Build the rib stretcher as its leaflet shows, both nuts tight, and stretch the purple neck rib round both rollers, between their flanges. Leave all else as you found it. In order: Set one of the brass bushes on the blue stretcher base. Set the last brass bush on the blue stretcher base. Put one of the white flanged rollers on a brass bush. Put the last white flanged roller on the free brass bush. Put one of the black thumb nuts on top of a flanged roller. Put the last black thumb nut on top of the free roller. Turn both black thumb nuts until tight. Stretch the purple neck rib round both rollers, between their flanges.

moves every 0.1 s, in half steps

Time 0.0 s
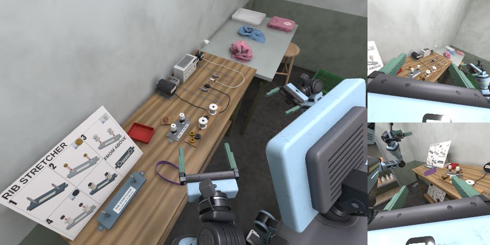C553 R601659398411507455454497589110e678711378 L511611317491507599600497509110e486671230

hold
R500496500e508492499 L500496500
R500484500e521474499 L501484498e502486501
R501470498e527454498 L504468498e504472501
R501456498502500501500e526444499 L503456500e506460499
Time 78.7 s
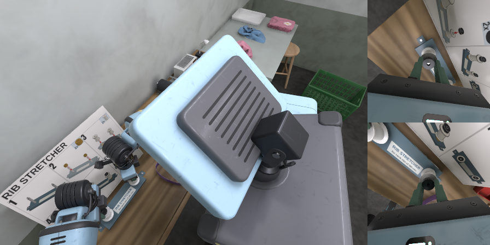C553 R447689324501600500465500594027e500637381 L424687292500600500483500599028e447639218

R493500505499608503500 L502500496500606500500
R493500507499608503500 L502500496500604500500
R494500509499608503500 L502500496500606500500
R495500511499608503500 L501500494500606500500e500488493
R494500512501608502500 L501500494499606498500
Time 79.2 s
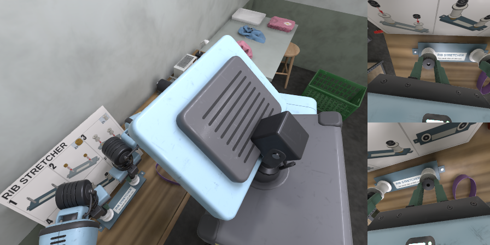C553 R447689323501600499561500579027e500640381 L424687293499600501574500567028e447638218

R495500513501608502500 L500500493499606498500
R497500514502608503500 L500500493499604498500
R499500516503606501500 L499500491497604499500
R501500516503606501500e504520502 L499500491498604501500
R501500516503584501500 L497500492498580501500
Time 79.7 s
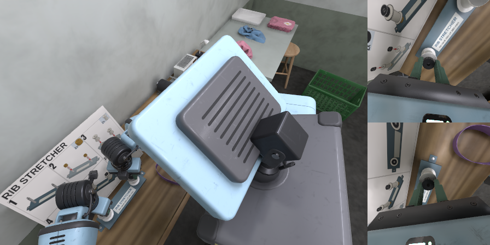C553 R446689323500600499600500491027e500644379 L425687293500600502596501472028e447637218

R504500517503542501500 L497498492497538499500
hold
hold
R506500515504500499510 L497498492498498501510
hold
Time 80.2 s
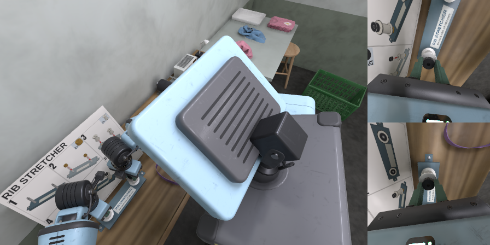C553 R446689324500600499596500473032e500645379 L425687293500600502590501456029e447637218

hold
L499500498
R499500498502492499500 L499502498499492498500
R500500500502456499500 L500502500499454498500
R500500500500416500500 L501500502498416501500e500498500
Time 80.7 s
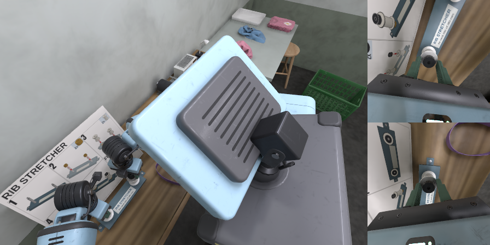C553 R447689325500600501599500488037e500644380 L424687292500600501596500471038e447637218

R498500501500398500500 L500500500498400501500
R500500500502396499500 L500498500500396500500
R500500500502394499500 L500500500500392500500
R500498500500394500500 L500500500500392500500
R500500500500394500500 L500500500500394500500
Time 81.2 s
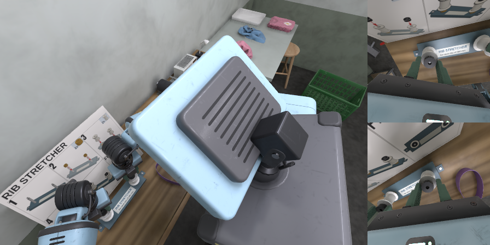C553 R447689325500600501564500576037e500641381 L424687292500600500576500564038e447638218

R500500500500396500500 L500500500500396500500
R498500501500394500500 L500500500500394500500e500500500
R498500501502394499500 L500500500500394500500
R500498500502394499500 L500500500500394500500
R502500499500394500500 L500500500499394498500
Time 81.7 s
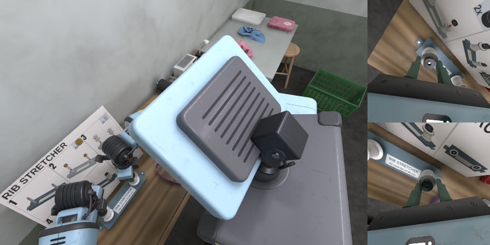C553 R446689325500600501470499595037e500638381 L424687292500600501487499599038e447639218

R500500500500394500500 L500500500499394498500
R498500501500394500500 L500500500500394500500
R500498500502394499500 L500500500500396500500e500502500
R500500500502402499500 L500500500500404500500
R500500500500440500500 L500500500500438500500
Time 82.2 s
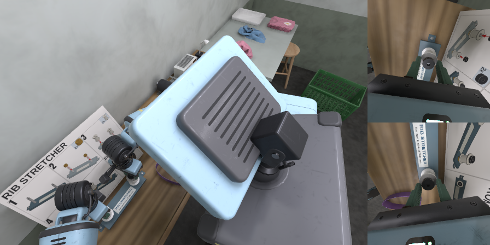C553 R446689325500600501404500527037e500636382 L424687292500600501410499544038e447641218

R500500500500480500500
hold
R500500500500500500462 L500500500500500500462
hold
hold
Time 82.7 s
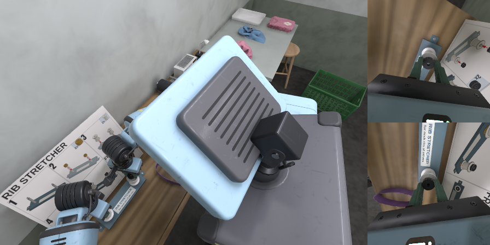C553 R446689325500600501402500518028e500636382 L424687292500600501406500535029e447641218

hold
R500500500500508500500 L500500500500508500500
R500500500500546500500 L500500500500546500500
R500500500498584501500 L500500500500584500500
R500500500498602501500 L500500500500602500500
